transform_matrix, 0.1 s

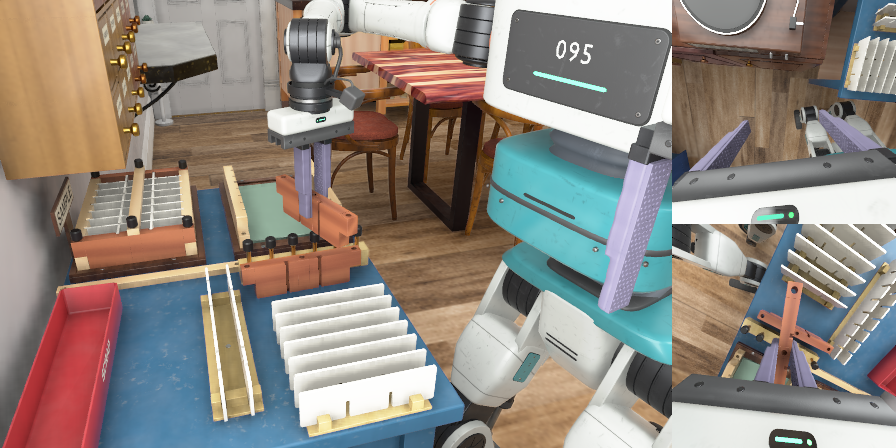R 328 -296 881, 0 0 -100, 99 14 0, 20. L 330 290 1029, 0 0 -100, 0 -100 0, 128. Base. Camera 676 406 1263, -43 -77 -47, -87 49 0
right matrix: -0.137 0.991 0.001 0.328 0.991 0.137 0.004 -0.296 0.004 0.001 -1.000 0.881; gripper: 0.020
left matrix: 1.000 0.000 0.000 0.330 0.000 -1.000 0.000 0.290 0.000 0.000 -1.000 1.029; gripper: 0.128
base: 0.000 0.000 0.000

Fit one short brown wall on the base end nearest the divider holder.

right matrix: 0.185 0.983 -0.003 0.325 0.983 -0.185 -0.003 -0.317 -0.004 -0.003 -1.000 0.881; gripper: 0.009
